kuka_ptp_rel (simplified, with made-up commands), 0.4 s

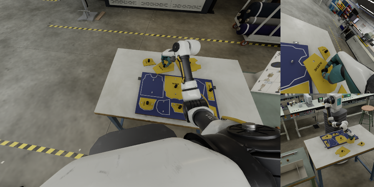R joints 27 19 90 37 -82 -27, 563 -292 929, 3 1 -100, 87 50 3, 4, tips 16 33 124, 16 59 126, 7 45 63, -10 43 56, -22 42 50. Torso joints 404. Base. Camera 62 -17 1489, 48 -10 -87, -20 -98 0

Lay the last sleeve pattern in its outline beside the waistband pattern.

PTP_REL {A1 -9.33, A2 20.15, A3 4.50, A4 29.23, A5 -0.24, A6 -15.61}
GRIP(0.0)
